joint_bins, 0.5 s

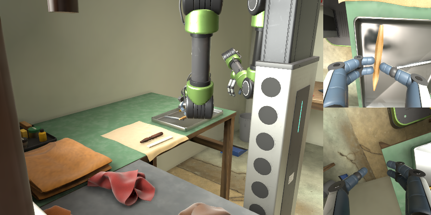R joints 38 -2 116 -36 -93 -124, 343 -506 106, 0 -1 -100, 22 98 0, 44, tips 0 -31 145, 12 30 147, -12 30 147. L joints -54 4 99 -31 -78 -127, 386 -110 46, -1 0 -100, 100 -2 -1, 9, tips 0 13 129, 12 -13 131, -12 -13 131. Torso joints 619. Base. Camera -468 974 534, 66 -68 -30, -72 -69 -1

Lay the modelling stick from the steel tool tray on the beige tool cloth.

128 128 128 128 128 128 88 128 128 128 128 128 128 128 128 128 149 98 160 136 137 111 0 128 128 128 128 128 128 128 128 128 128 128 128 128
